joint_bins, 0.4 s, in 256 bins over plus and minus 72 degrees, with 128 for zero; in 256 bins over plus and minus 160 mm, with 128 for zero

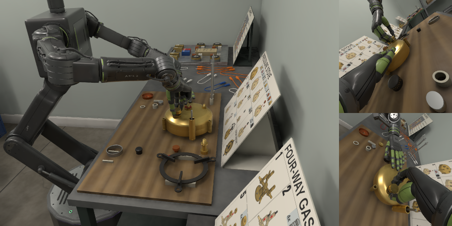R joints 88 66 -96 84 122 -58 -58, 500 -331 110, 0 1 -100, 43 90 1, 27, tips 15 24 125, 24 66 126, 7 67 126, -10 40 66, -21 39 59. L joints 58 9 -74 67 97 -34 -48, 512 -156 28, 8 -40 -91, -16 90 -41, 29, tips 55 -104 74, 27 -143 98, 4 -153 102, -17 -144 98, -40 -123 85. Torso joints 376. Base. Camera 492 -1297 601, -2 89 -46, 100 -1 -5

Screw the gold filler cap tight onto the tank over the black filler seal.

128 128 128 128 128 128 128 29 130 140 122 127 125 125 127 127 125 128 128 126 128 128 126 128 128 128 128 128 128 128 39 128 128 128 129 127 126 128 128 128 128 127 128 128 128 128 128 128 128 128
